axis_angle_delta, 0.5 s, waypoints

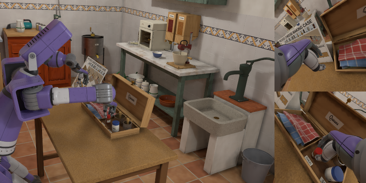R 551 24 83, -3 10 -99, 88 47 2, 29, tips 16 25 124, 24 69 125, 7 68 125, -10 43 56. L 515 393 173, 0 0 -100, -92 -40 0, 36, tips 15 -21 124, 21 -72 126, 4 -72 126, -12 -73 121. Base. Camera -152 -1452 877, 49 80 -35, 86 -50 8

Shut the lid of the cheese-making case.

right position: 0.0 0.0 0.0; gripper: 4.4; thumb: -0.1 -0.8 0.0; index: -0.1 0.8 0.1; middle: 0.0 0.8 0.0; ring: 0.0 -0.3 0.9
left position: 0.0 0.0 0.0; gripper: 3.6; thumb: 0.0 0.0 0.0; index: 0.0 0.0 0.0; ring: 0.0 0.1 0.0
